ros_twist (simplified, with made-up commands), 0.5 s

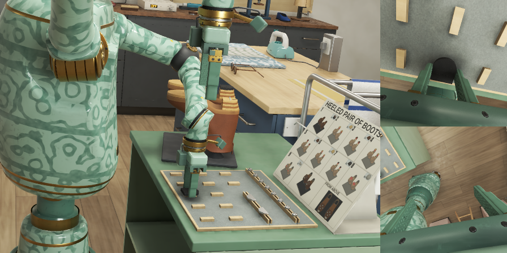R 319 -352 432, 0 0 -100, 0 -100 0, 110. L 360 96 30, 0 1 -100, 20 -98 -1, 42. Base. Camera 160 -1557 702, 11 95 -28, 99 -8 10

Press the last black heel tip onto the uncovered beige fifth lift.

right_twist: {linear: {x: 0.000, y: 0.000, z: 0.000}, angular: {x: 0.00, y: 0.00, z: 0.00}}
right_gripper: {position: 0.110}
left_twist: {linear: {x: 0.017, y: 0.040, z: 0.127}, angular: {x: 0.00, y: 0.00, z: -0.05}}
left_gripper: {position: 0.032}
cmd_vel: {linear: {x: 0.000, y: 0.000}, angular: {z: 0.000}}
